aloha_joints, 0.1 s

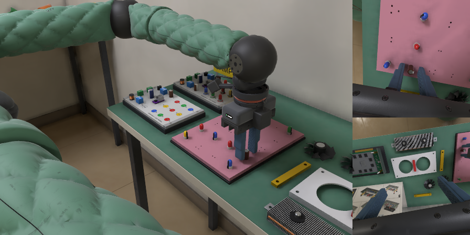R joints 63 86 -36 111 -82 116 -154, 560 -624 246, 0 0 -100, 0 100 0, 110. L joints 89 -8 -89 93 88 -91 5, 550 -370 21, 0 0 -100, 99 -10 0, 29. Torso joints 482. Base. Camera 47 -723 459, 57 65 -50, 73 -68 -5
[1.545, -0.133, -1.550, 1.630, 1.538, -1.593, 0.088, 0.26, 1.100, 1.505, -0.622, 1.942, -1.423, 2.023, -2.686, 1.00, 0.482, 0.000, 0.000, 0.000]

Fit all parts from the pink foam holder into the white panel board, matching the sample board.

[1.532, -0.134, -1.552, 1.628, 1.528, -1.594, 0.087, 0.00, 1.094, 1.510, -0.625, 1.945, -1.423, 2.014, -2.688, 1.00, 0.486, 0.000, 0.000, 0.000]
